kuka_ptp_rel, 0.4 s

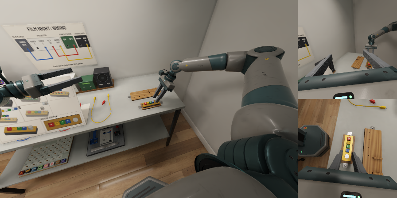R joints 107 64 -121 106 -65 54 -51, 571 -312 55, 7 46 -88, 99 -16 0, 38. L joints 48 37 -26 105 -78 51 -30, 680 100 299, 35 -93 -7, -93 -36 3, 128. Torso joints 619. Camera 129 -37 548, 65 -32 -69, -44 -90 0

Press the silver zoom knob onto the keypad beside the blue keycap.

R: PTP_REL {A1 8.12, A2 1.84, A3 1.45, A4 0.38, A5 3.55, A6 8.64, A7 1.47}
R: GRIP(70.2)
L: PTP_REL {A1 0.13, A2 -0.02, A3 -0.05, A4 -0.01, A5 -0.05, A6 0.02, A7 0.13}
SET_torso({t1 -0.9})
